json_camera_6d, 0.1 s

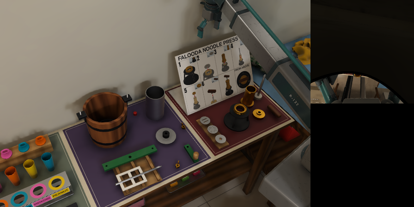R 246 -329 1540, -1 68 73, 77 -46 44, 96. Base. Camera 1234, 1 -68 -73
{"arm": {"position": [0.246, -0.329, 1.540], "rotation": [-0.642, -0.567, 0.516, 0.766, -0.465, 0.444], "gripper": 0.096}, "base": [0.000, 0.000, 0.000]}

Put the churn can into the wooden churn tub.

{"arm": {"position": [0.247, -0.329, 1.541], "rotation": [-0.642, -0.567, 0.516, 0.766, -0.463, 0.445], "gripper": 0.096}, "base": [0.008, 0.034, -0.001]}
